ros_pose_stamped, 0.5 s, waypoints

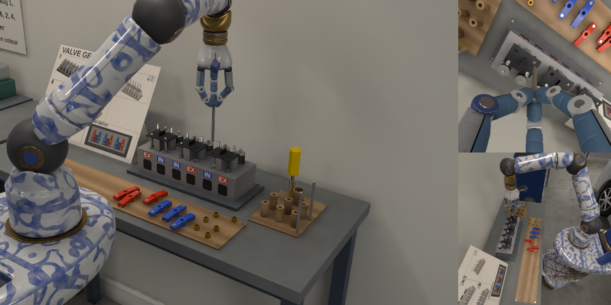R 538 -90 263, 0 0 -100, -7 100 0, 2, tips 0 -9 146, 8 4 146, -8 4 146. Base. Camera -567 -798 737, 78 46 -43, 52 -85 4
pose: {position: {x: 0.5381, y: -0.0904, z: 0.2630}, orientation: {x: -0.033, y: 0.999, z: -0.002, w: 0.000}}
gripper: {position: 0.0022}
thumb: {thumb_x: 0.0000, thumb_y: -0.0093, thumb_z: 0.1462}
index: {index_x: 0.0076, index_y: 0.0041, index_z: 0.1463}
middle: {middle_x: -0.0082, middle_y: 0.0045, middle_z: 0.1463}
base: {forward: 0.0000, left: 0.0000, turn_left: 0.000}

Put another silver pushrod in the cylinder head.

pose: {position: {x: 0.5400, y: -0.0381, z: 0.2526}, orientation: {x: 0.000, y: 1.000, z: 0.001, w: 0.000}}
gripper: {position: 0.0000}
thumb: {thumb_x: 0.0000, thumb_y: -0.0001, thumb_z: 0.1417}
index: {index_x: -0.0053, index_y: -0.0036, index_z: 0.1382}
middle: {middle_x: 0.0046, middle_y: -0.0025, middle_z: 0.1385}
base: {forward: 0.0002, left: 0.0000, turn_left: 0.000}
